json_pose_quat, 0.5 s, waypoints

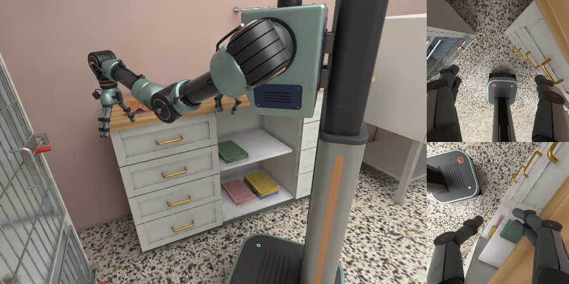R 348 -282 879, 10 15 -98, 98 -18 7, 50, tips 0 -34 145, 12 33 146, -12 33 146. L 639 92 919, 0 0 -100, 0 -100 0, 126, tips 0 75 145, 12 -74 147, -12 -74 147. Camera -54 730 1249, 39 -81 -44, -91 -40 -7
{"right": {"position": [0.348, -0.282, 0.879], "rotation": [0.027, -0.764, -0.638, -0.088], "gripper": 0.050, "thumb": [0.000, -0.034, 0.145], "index": [0.012, 0.033, 0.146], "middle": [-0.012, 0.033, 0.146]}, "left": {"position": [0.639, 0.092, 0.919], "rotation": [0.001, -1.000, 0.000, 0.001], "gripper": 0.126, "thumb": [0.000, 0.075, 0.145], "index": [0.012, -0.074, 0.147], "middle": [-0.012, -0.074, 0.147]}}

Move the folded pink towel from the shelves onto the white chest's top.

{"right": {"position": [0.266, -0.360, 0.786], "rotation": [-0.086, -0.888, -0.448, 0.051], "middle": [-0.012, 0.034, 0.147]}, "left": {"rotation": [0.000, -1.000, 0.000, 0.000]}}
